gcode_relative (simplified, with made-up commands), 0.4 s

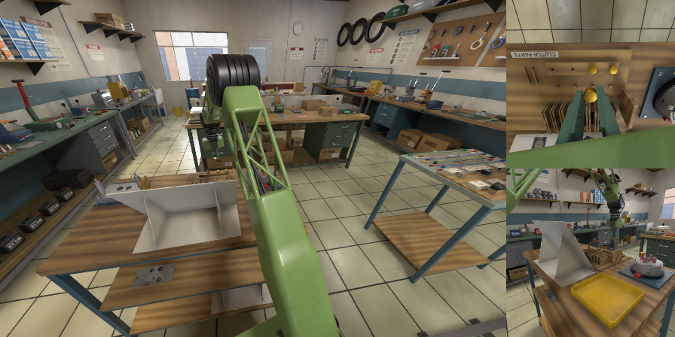R 926 43 123, -1 0 -100, 3 -100 0, 19. Base. Head -22 32. Camera 22 161 623, 78 -31 -54, -37 -93 0

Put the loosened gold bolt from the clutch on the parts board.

G91 G1 X18.3 Y33.9 Z-45.5 A0.1 B-0.3 C-26.6 S0.0
